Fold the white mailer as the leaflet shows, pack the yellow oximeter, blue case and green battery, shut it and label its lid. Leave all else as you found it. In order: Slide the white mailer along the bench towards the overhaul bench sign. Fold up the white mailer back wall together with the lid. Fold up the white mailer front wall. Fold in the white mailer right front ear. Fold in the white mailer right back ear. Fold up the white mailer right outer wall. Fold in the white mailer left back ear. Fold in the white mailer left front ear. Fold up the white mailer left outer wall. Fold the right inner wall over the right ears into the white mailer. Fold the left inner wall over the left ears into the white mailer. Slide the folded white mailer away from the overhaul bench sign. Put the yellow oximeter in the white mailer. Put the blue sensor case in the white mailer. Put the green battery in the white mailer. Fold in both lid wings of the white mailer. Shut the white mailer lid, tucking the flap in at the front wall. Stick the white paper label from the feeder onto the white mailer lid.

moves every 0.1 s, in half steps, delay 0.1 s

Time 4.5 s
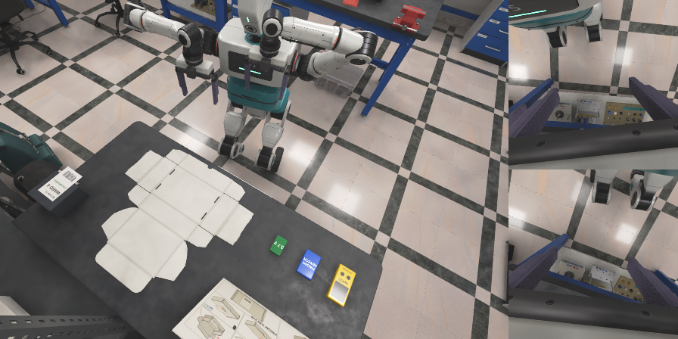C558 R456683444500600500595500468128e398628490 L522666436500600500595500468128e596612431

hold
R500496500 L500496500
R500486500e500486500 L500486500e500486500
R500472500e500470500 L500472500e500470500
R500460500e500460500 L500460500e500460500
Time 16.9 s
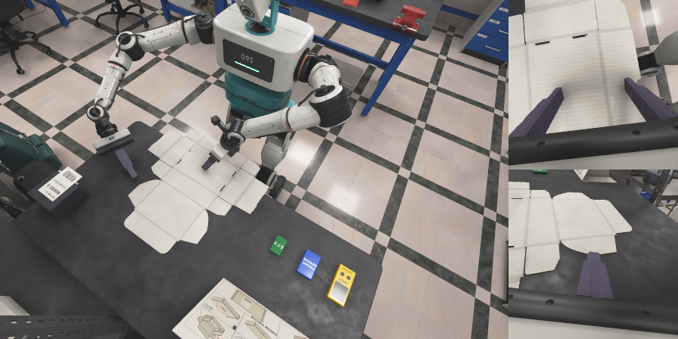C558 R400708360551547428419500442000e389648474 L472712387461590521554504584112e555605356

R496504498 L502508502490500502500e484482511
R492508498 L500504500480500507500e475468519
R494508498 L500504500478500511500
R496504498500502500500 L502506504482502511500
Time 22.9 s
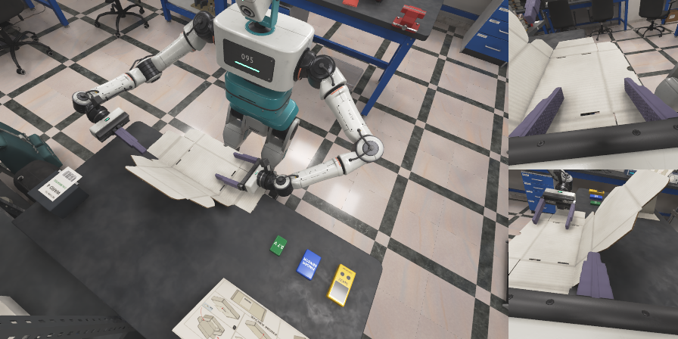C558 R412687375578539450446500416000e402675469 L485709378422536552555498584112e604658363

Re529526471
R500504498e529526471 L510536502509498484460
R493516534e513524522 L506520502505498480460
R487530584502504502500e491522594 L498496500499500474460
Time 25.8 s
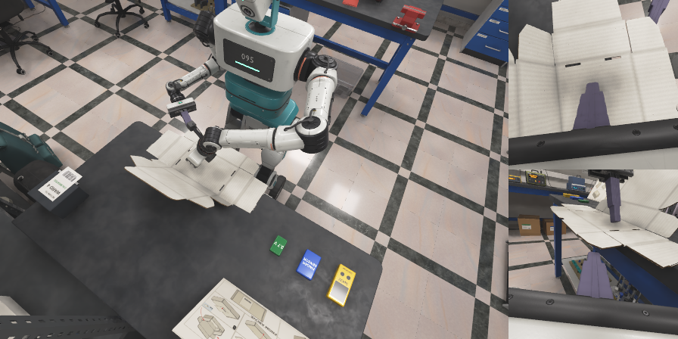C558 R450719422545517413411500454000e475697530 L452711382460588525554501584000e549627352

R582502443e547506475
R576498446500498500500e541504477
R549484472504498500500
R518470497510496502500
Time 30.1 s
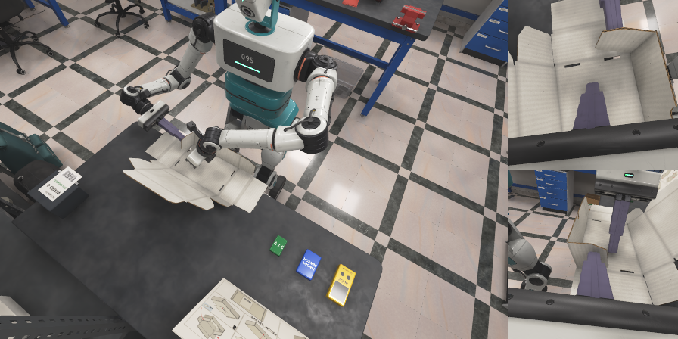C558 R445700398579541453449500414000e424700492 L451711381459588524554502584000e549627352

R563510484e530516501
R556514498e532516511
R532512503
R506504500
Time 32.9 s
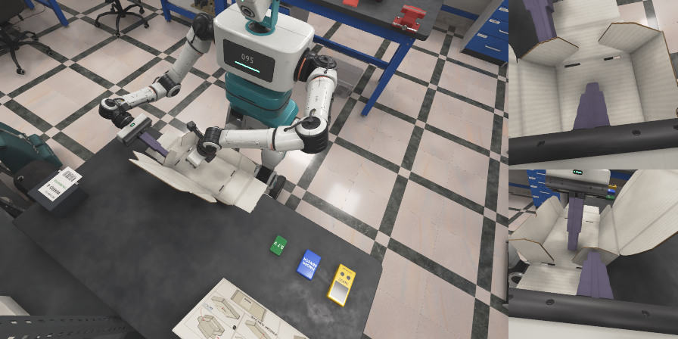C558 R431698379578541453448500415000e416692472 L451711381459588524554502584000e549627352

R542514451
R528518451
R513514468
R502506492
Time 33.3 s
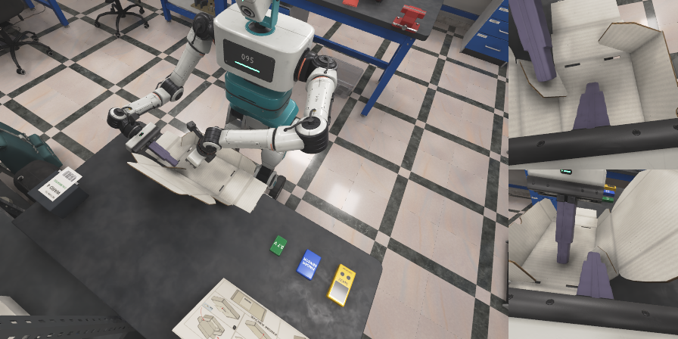C558 R440700370579540453449500414000e420693466 L451711381459588524554502584000e549627352

R483494525500500500500e497504516
R466486553e491504536
R450498570e484502552
R441516580498500498500e484502562
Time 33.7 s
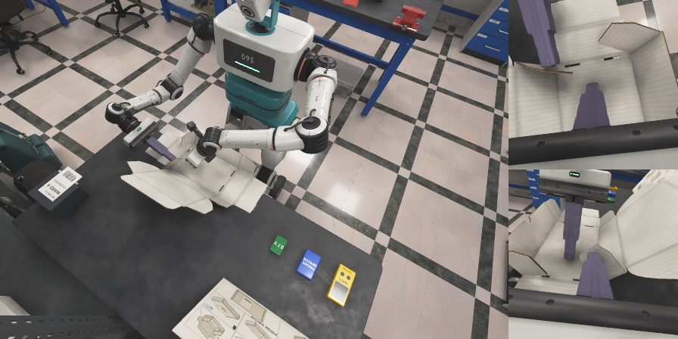C558 R433699379578541453448500414000e418694472 L451711381459588524554502584000e549627352

R445518590498500496500e478496577
R459512597498500496540e477492591
R491508598496500492540
R521510595492504486540
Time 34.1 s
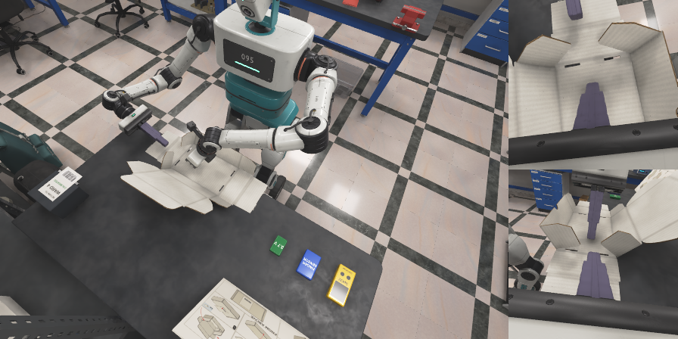C558 R426702400579537451448499415000e416694492 L451711381459588524554502584000e549627352

R543514591489506480540
R553516588485506477540e581528591
R557514586485506477540e591524581
R557516586485506477539
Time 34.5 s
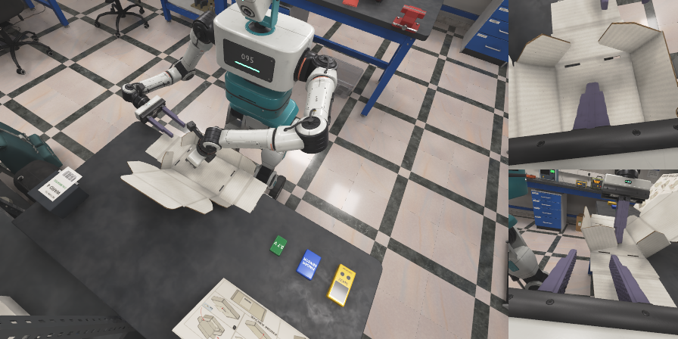C558 R436704420580519444443499418080e432699513 L451711381459588524554502584000e549627352

R558528578487504478500
R554540562489504480500e570496552
R537556519492502488500e531496523
R517566477
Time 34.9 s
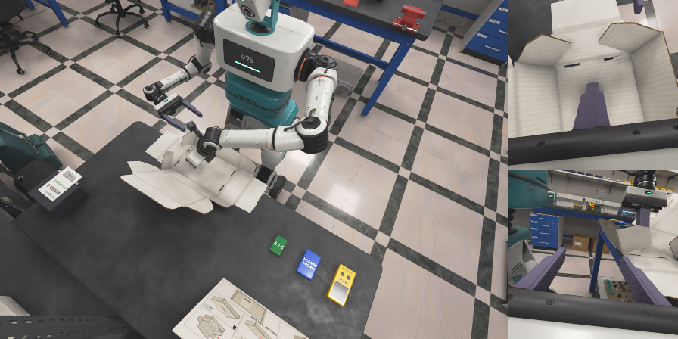C558 R447711433580504439439500420100e446699524 L451711381459588524554502584000e549627352

R490542448
R472514439
R475502459
hold
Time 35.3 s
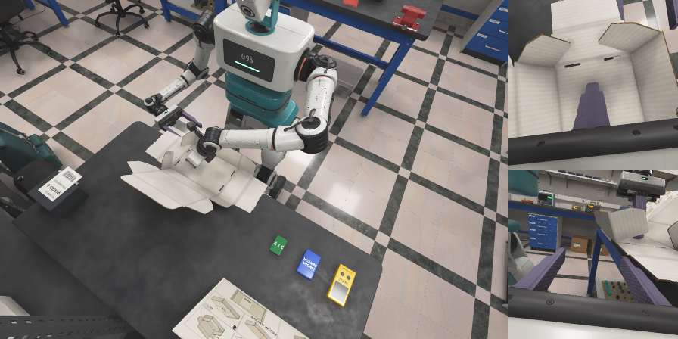C558 R444718422580503440440500420100e442702515 L451711381459588524554502584000e549627352

R498502498
hold
R498498498
R498480498502500502500
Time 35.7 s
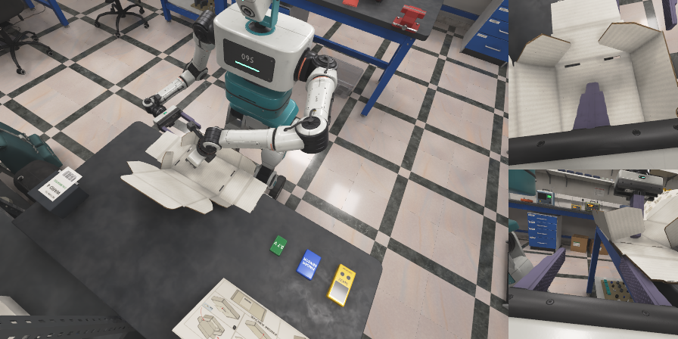C558 R444717422580503440440500420100e442702515 L451711381459588524554502584000e549627352

R500460498504500504500
R502452488510496510500
R503452478513494516500
R507458472513492520500
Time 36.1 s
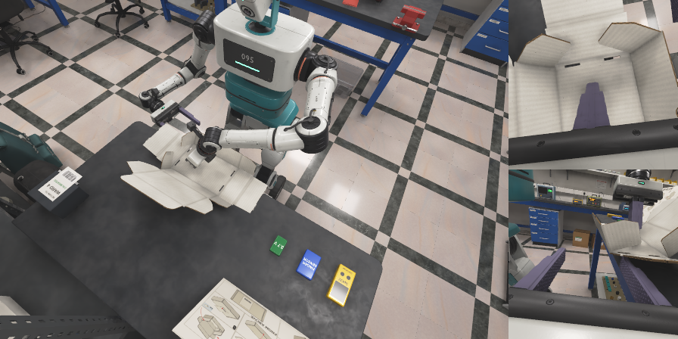C558 R444708420581515443442501419100e437699517 L451711381459588524554502584000e549627352

R513466470513492520500
R517476471511492520500
R517484471511492520500
R515490472511494518500
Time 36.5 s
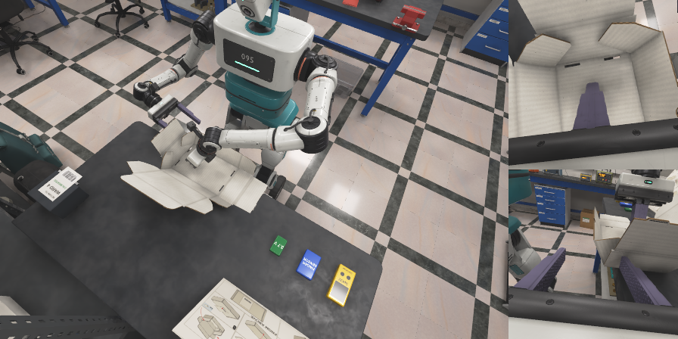C558 R448702414580533450447500415100e427697513 L451711381459588524554502584000e549627352

R515494476508496514500
R508498486504498506500
R500502498
R487508518492502488500
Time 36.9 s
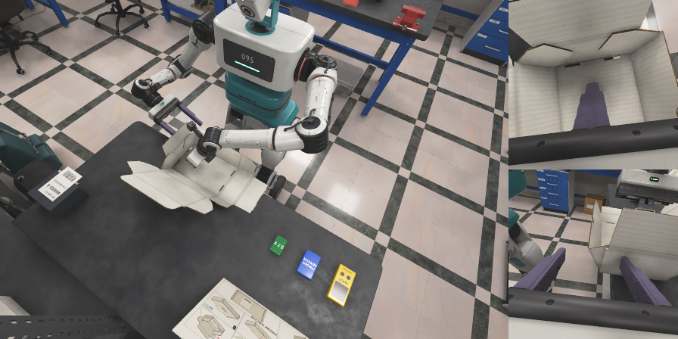C558 R450701411578541453448500415100e424696510 L451711381459588524554502584000e549627352

R479514533485506475500e551516536
R477526541481510469500
R485532544481510471500
R508530560487506480500
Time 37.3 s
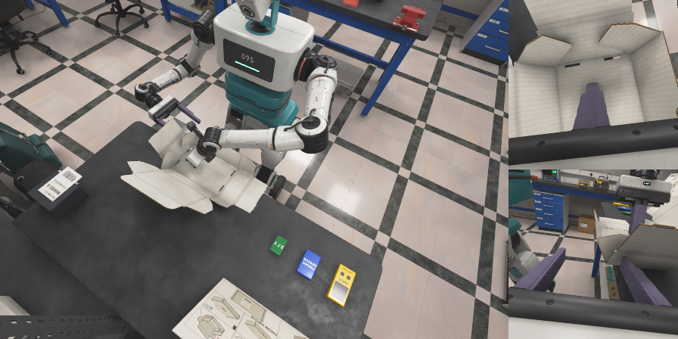C558 R446705419581521445443500418100e433698516 L451711381459588524554502584000e549627352

R532518571494504492460
R541484541508500512460
R540450499521494531460 L506526506
R537432473527490539500 L506508506
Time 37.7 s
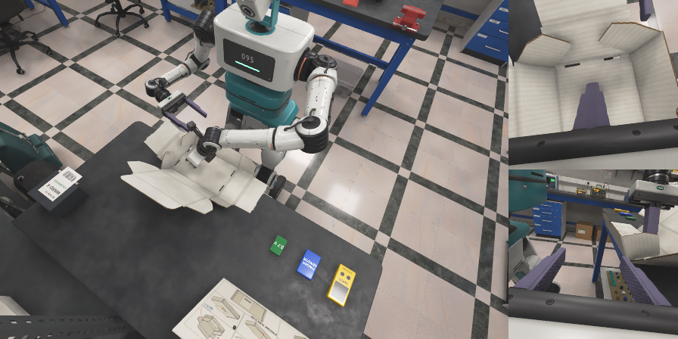C558 R454703429579527445443499418100e440695529 L451711381459588524554502584000e549627352

R531430465527492539500e397476459 L508488504
R523440465523494533460e390470440 L522474489506498504500
R519452465517496527460e384448438 L537466471508496510500
R517460465515496525460e392438427 L545470463510496512500
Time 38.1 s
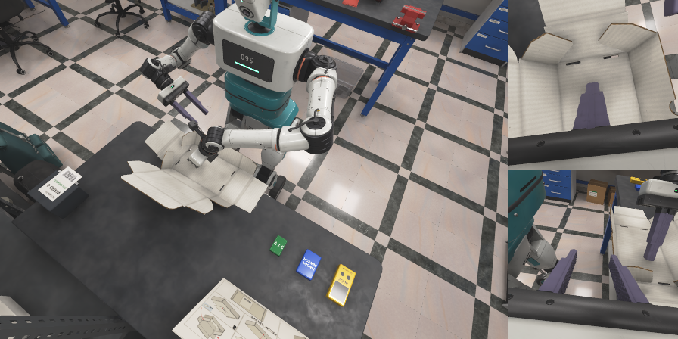C558 R460690421571556456447500415060e416686517 L456707379457586526552500585000e556627350

R509472454515498523460 L543480465510498514500
R504484440513500520460 L545490467510500514500
R502492432511500520462 L549496468509500516500
R503496420511500520500 L555496464511500518500
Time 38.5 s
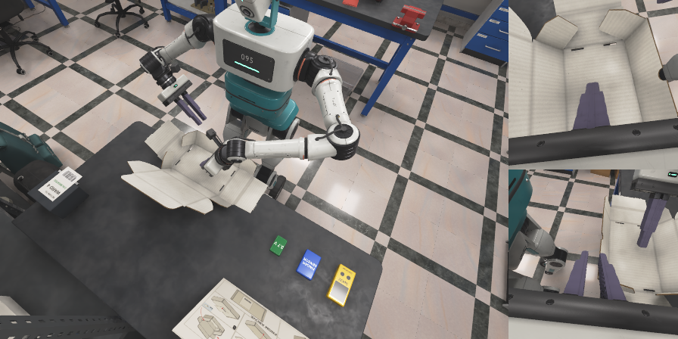C558 R461685411561570463448500414020e403680500 L465703372448580531552500586000e570630349

R501500400513500524500 L569494456515500523500
R502508388515500526500 L578496446517498527500
R504524390515500526500e531474359 L580500439515496526500
R507548414511500520500 L576504436513494524500
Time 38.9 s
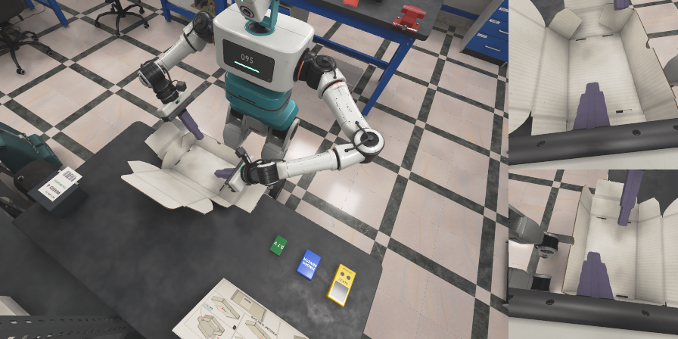C558 R462688386545585474449501414000e404674459 L483702360433563538550500587000e598642356

R512576448504502512500 L572508432511490524500
R515592474 L570510430511488524500e547524530
R514590488498500500500 L568510428511486522500e533518523
R510576494 L545512421509486520500
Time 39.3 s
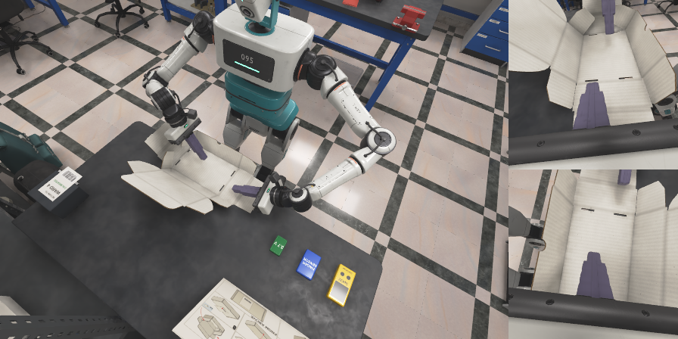C558 R465706379540588476449500414000e410678456 L498704344419546537542500591000e609648363

R506556498 L501516412506486512500
R500536500 L463518409502486504500
R498524500 L445518408500486500500
L450518424500488500500
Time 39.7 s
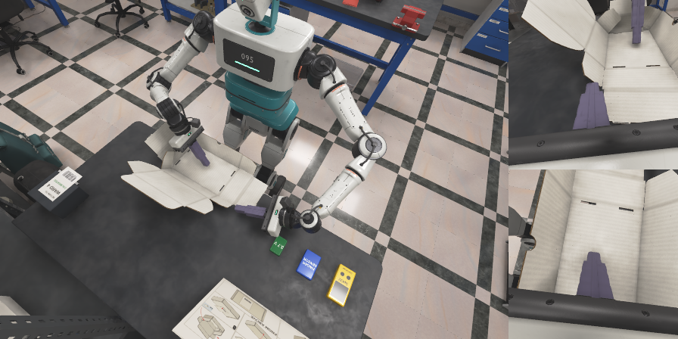C558 R466711378541588475449499414000e410681459 L495707325413540529532500595000e598654359

L471510461
hold
L496502498
hold
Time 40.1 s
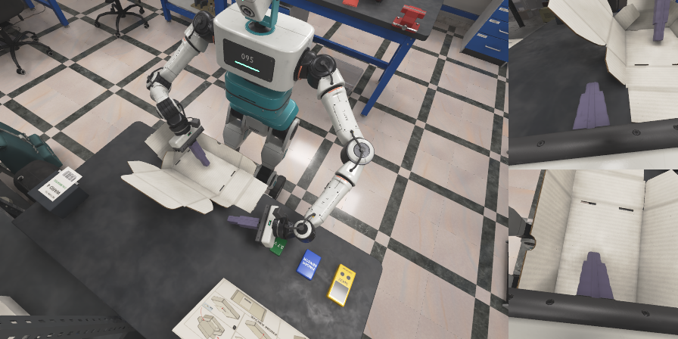C558 R466711378541588475449499414000e410681459 L491708320412540527529500596000e594656357

L492502504500502498500
L477502515500510498500
L467502527500516500500
L463502531500516500500
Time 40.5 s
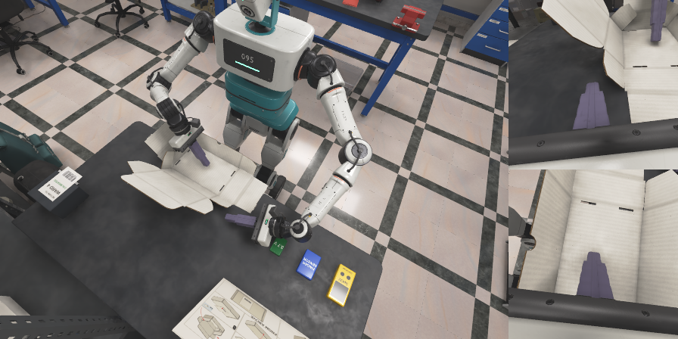C558 R466711378541588475449499414000e410681459 L487708323415541532536500593000e590656356

L477494535500516500500e480492491
L502476548502518500500
L518462559502518500500
L514460562500516500500
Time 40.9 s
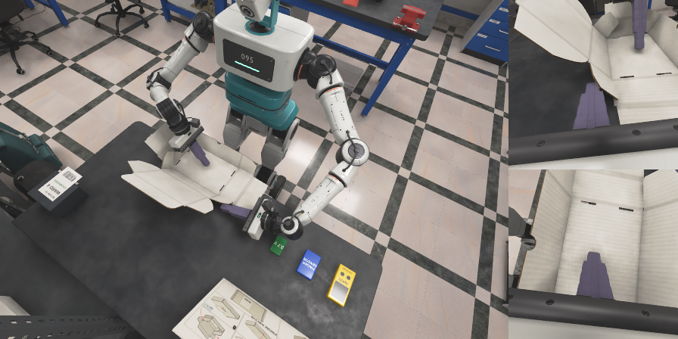C558 R466711378541588475449499414000e410681459 L486703334419541543547500588000e591653355

L498464562500512500500
L476470557
L458484551
L447496540
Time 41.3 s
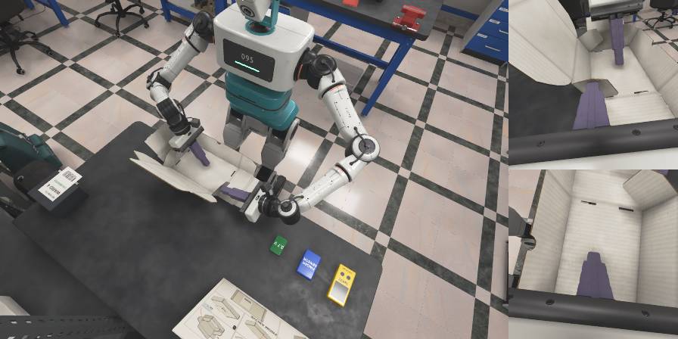C558 R466711378541588475449499414000e410681459 L482697347422541547552500586000e595650356

L439508526
L438518510e450508486
L452520500
L474512497
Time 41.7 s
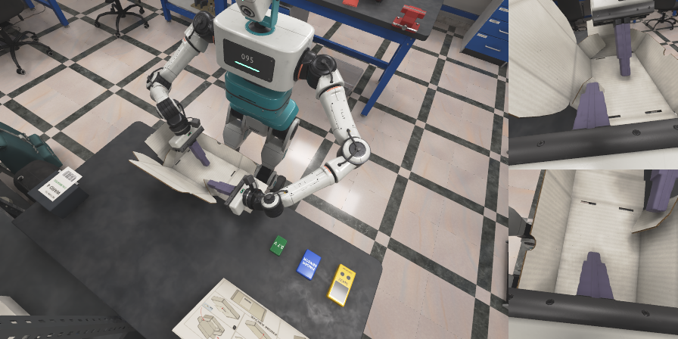C558 R466711378541588475449499414000e410681459 L470699351422541547552500585000e586652354

L506500496
L542486495
L572490494
L590512495
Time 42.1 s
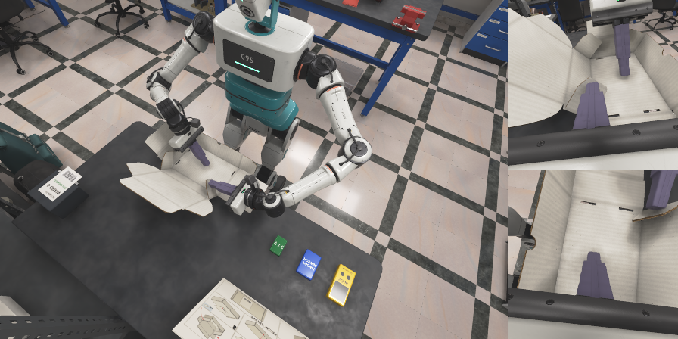C558 R466711378541588475449499414000e410681459 L478698350422541547552500586000e593651355

L598530499
L600528509
L601522519
L601516527
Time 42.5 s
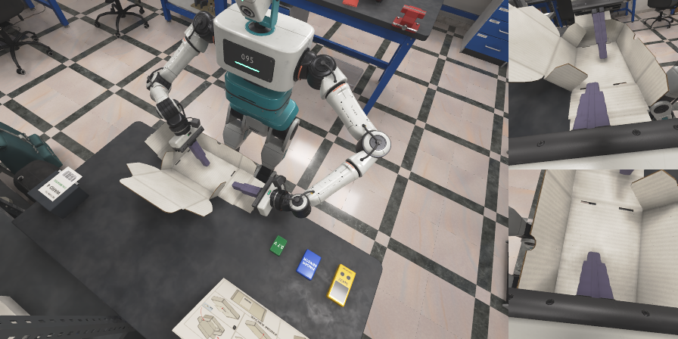C558 R466711378541588475449499414000e410681459 L500703353422541547551500586000e609650363

L593514539
L580516559
L568518574
L557520584
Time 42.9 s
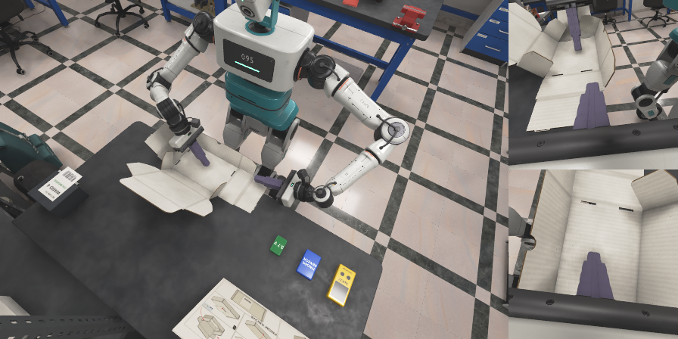C558 R466711378541588475449499414000e410681459 L519706365421541547551501586000e624644374

L534516573
L495508546
L465504523
L456504515
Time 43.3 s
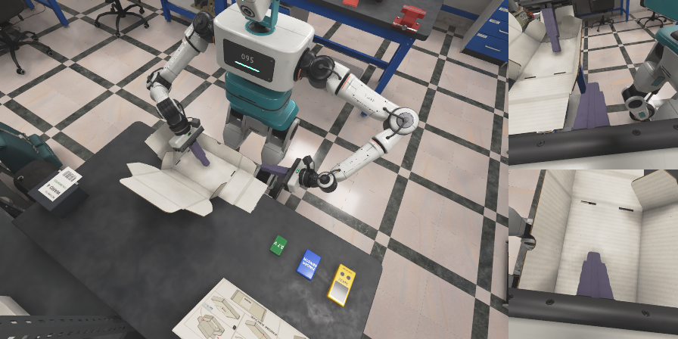C558 R466711378541588475449499414000e410681459 L520708377422541547551500586000e628642378

L454496499e477510475
L453482468
L452472448
L446472450
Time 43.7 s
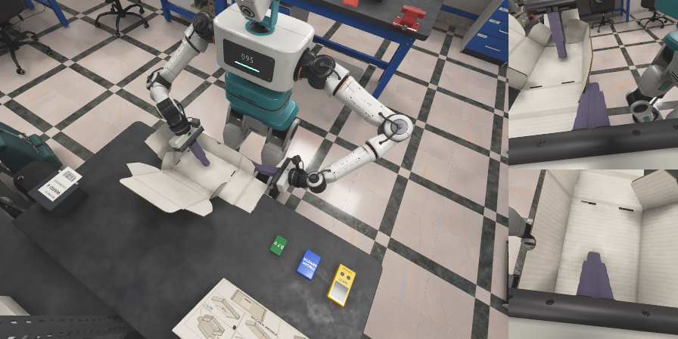C558 R466711378541588475449499414000e410681459 L510705372422541547552500585000e622645372

L437476464
L432480484
L432488506
L437498526
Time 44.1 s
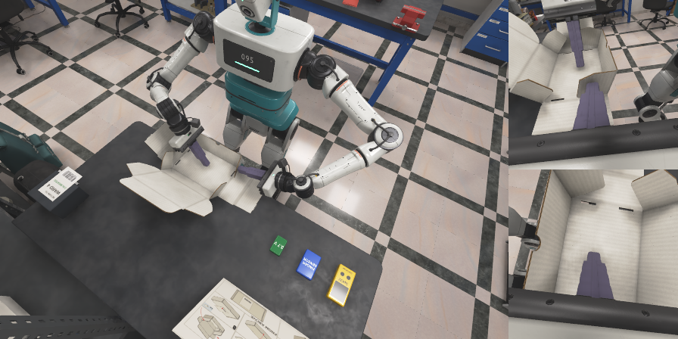C558 R466711378541588475449499414000e410681459 L496700369422541548552500585000e613648365

L449506540
L462514549
L477514543
L491508522
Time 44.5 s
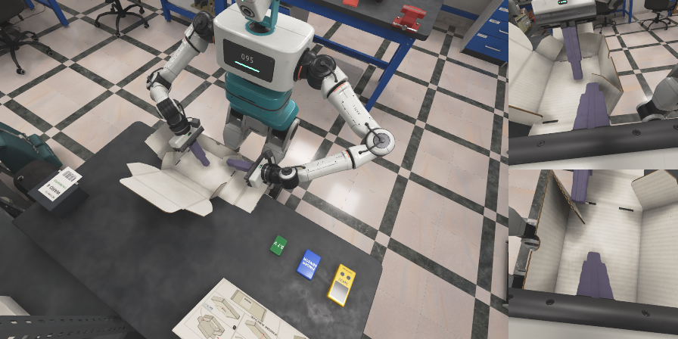C558 R466711378541588475449499414000e410681459 L487702379422541547552500586000e609650363

L504500492
L519492459
L538490435e516484507
L560498428502500502500e524484513
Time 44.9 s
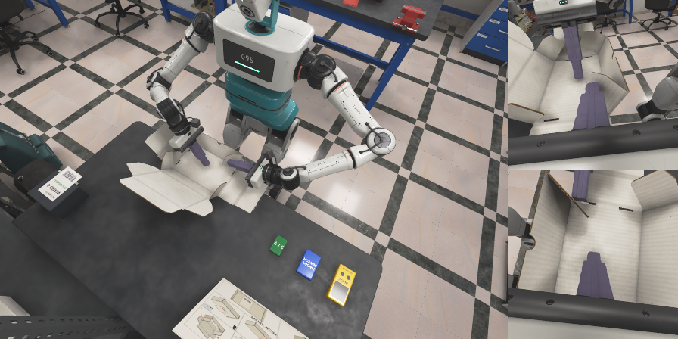C558 R466711378541588475449499414000e410681459 L491701372422541547552500586000e611649364

L580504439502500504540
L593506463502500504540
L590508499506498508540
L573514544511494518540
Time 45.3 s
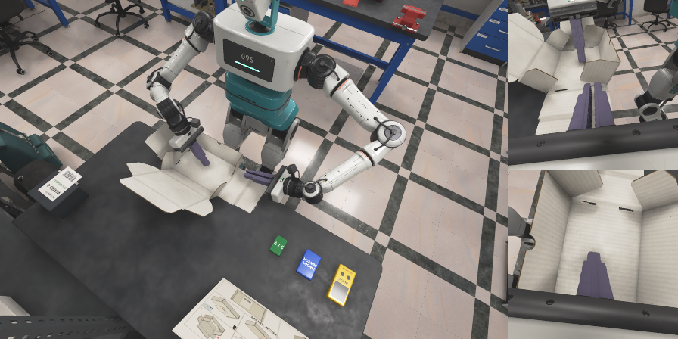C558 R466711378541588475449499414000e410681459 L508701364420538547551501586017e618646369

L558518574515492526540
L549520584517492531540
L539528581517492529533
L526544573513492524500
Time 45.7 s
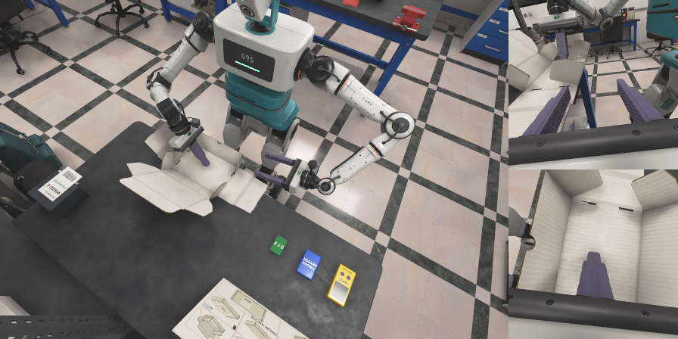C558 R466711378541588475449499414000e410681459 L522706382411513544545500590100e628645379

L504556548509496518500
L478558509e465556479
L461546473
L458522447
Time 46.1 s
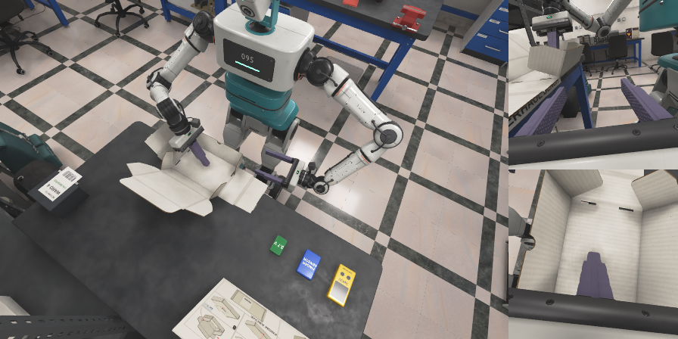C558 R466711378541588475449499414000e410681459 L519717386410503543543500590100e622656376

L466506449
L483500471
L494500490
L500502498500498500500
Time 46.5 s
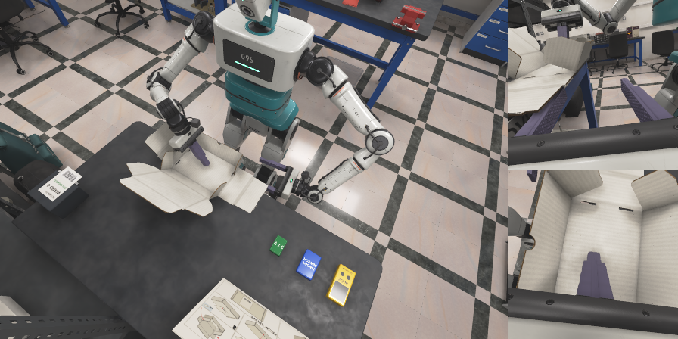C558 R466711378541588475449499414000e410681459 L515718379410503543543500590100e618659374

hold
hold
L498500496
L498498498
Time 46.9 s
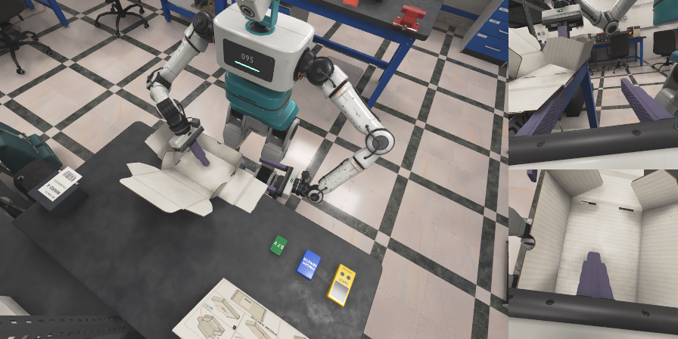C558 R466711378541588475449499414000e410681459 L515718379410503543543500590100e619659374

L498482498500500498500
L498460500498500494500
L492452500494502488500
L484452501491506482500
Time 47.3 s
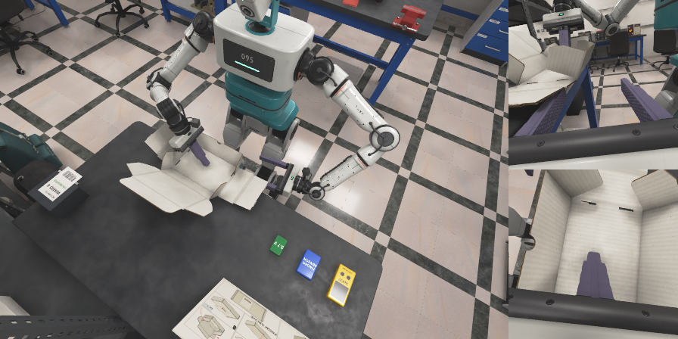C558 R466711378541588475449499414000e410681459 L514711379410509543543500590100e623653375

L474458501489510478500
L468466499489510478500
L466476499489508478500
L466482503487508480500
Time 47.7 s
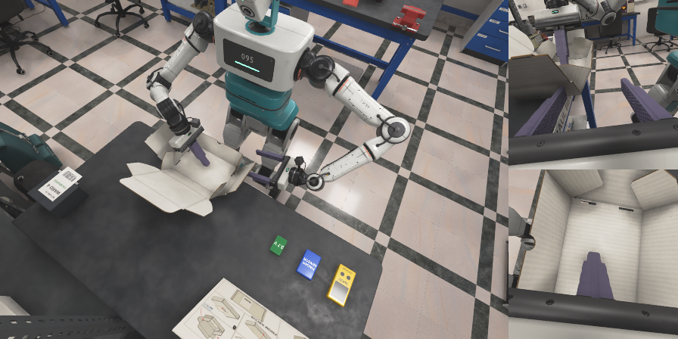C558 R466711378541588475449499414000e410681459 L509703379415526546548500588100e624647375

L468488501489506484500
L472494501492504486500
L482500501496502490500
L494502502500502498500
